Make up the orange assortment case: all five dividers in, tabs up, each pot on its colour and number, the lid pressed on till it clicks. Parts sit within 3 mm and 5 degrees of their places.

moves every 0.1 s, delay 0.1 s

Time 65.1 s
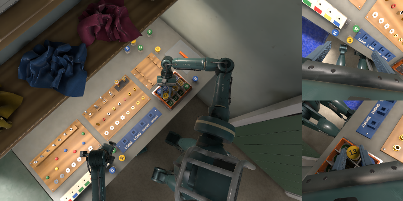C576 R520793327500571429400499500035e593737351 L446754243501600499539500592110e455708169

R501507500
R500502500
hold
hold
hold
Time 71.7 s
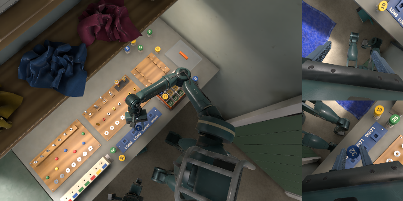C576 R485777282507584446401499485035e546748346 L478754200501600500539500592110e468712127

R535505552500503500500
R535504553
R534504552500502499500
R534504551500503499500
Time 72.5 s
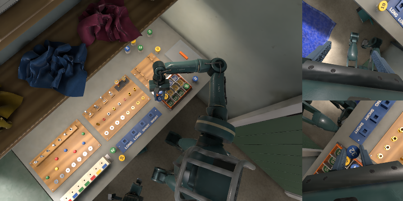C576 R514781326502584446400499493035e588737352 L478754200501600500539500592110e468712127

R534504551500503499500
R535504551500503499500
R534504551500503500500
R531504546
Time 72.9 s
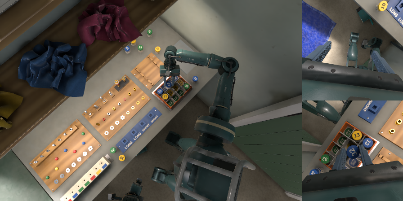C576 R529783348500584445400499498035e598731350 L478754200501600500539500592110e468712127

R526503539501502500500
R519503528
R512502518
R505501508
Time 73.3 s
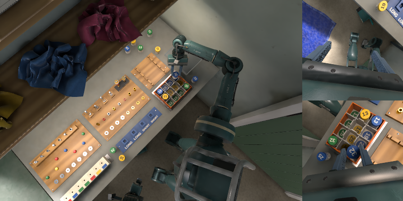C576 R538784361499584446400499500035e601729349 L478754200501600500539500592110e468712127

hold
hold
hold
hold
R500507500
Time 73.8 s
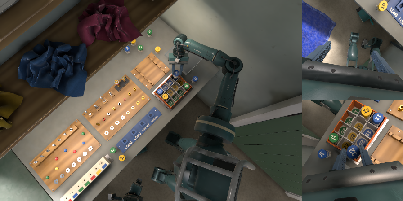C576 R538784361499584446400499499035e601729349 L478754200501600500539500592110e468712127

R500516499500500499500
R500524499
R500527500
R500522501
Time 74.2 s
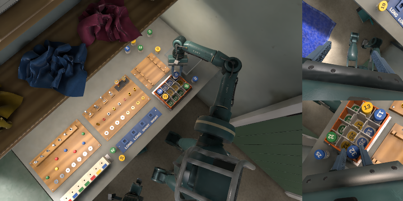C576 R538791361500584446400500499035e599731350 L478754200501600500539500592110e468712127

R500515500
R500507500
hold
hold
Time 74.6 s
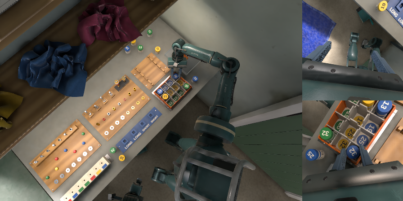C576 R538797361500584446400500499035e598732350 L478754200501600500539500592110e468712127

R500500500500500500510
R500500500500500500509
hold
hold
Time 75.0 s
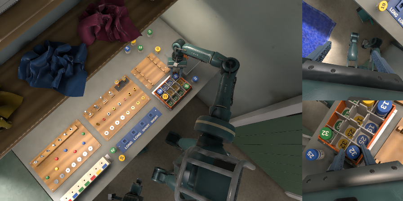C576 R538797361500584446400500499044e598732350 L478754200501600500539500592110e468712127

R500498500
R500488500
R498477503500504500508
R488479518499519501500
R476487536497535501500
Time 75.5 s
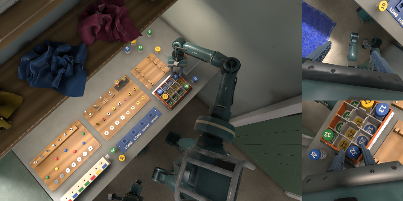C576 R537791362497584446400500504049e599731349 L478754200501600500539500592110e468712127

R468496549496547501500
R465500555496552502500
R464501559497555503500
R465502561497556504500
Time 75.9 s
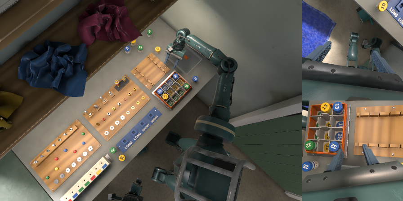C576 R524789383461581456425500567052e594735351 L478754200501600500539500592110e468712127

R467502562498556504500e495501502
R468502563499555505500e493501502
R470501563501554505500
R472502562501554504500
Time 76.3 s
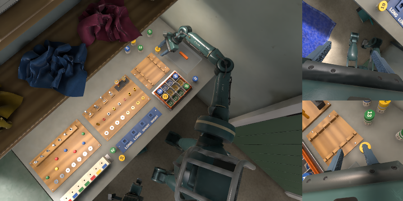C576 R510789409436577497496500600052e591737352 L478754200501600500539500592110e468712127

R475502559502551504500
R478501555503548504500
R481500548503542503500
R484499541503536502500
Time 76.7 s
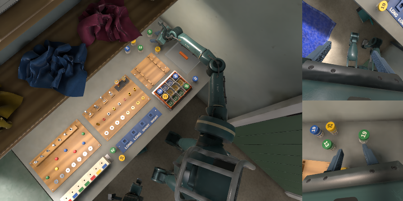C576 R500790433447573543562500578052e576740353 L478754200501600500539500592110e468712127

R488500530503528501500
R493500519502518501500
R497499510502509500500
hold
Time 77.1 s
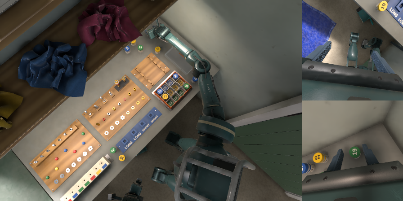C576 R496789444463571560585500552052e562742352 L478754200501600500539500592110e468712127

hold
R499500500500500500500
hold
hold
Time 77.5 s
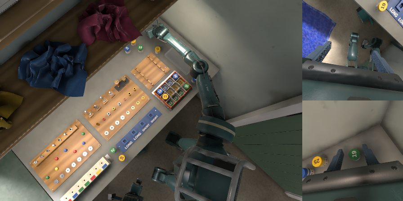C576 R496789444464570561586499551052e562742352 L478754200501600500539500592110e468712127

R500505500500500500492
R500511500
R500517500
R500518501
